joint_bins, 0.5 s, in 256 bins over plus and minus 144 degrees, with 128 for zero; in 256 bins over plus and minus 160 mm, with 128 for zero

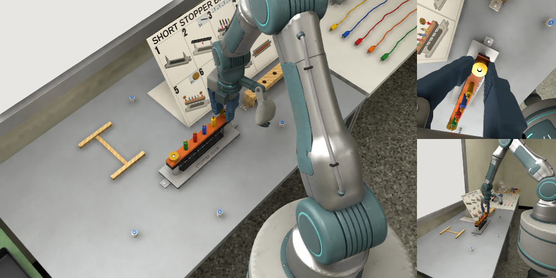R joints 18 40 114 -1 26 -122, 502 -156 100, 0 -1 -100, -97 -25 0, 25. Torso joints 276. Camera -98 416 1187, 43 -36 -82, -64 -77 0

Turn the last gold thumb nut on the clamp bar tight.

127 128 128 129 128 185 42 128
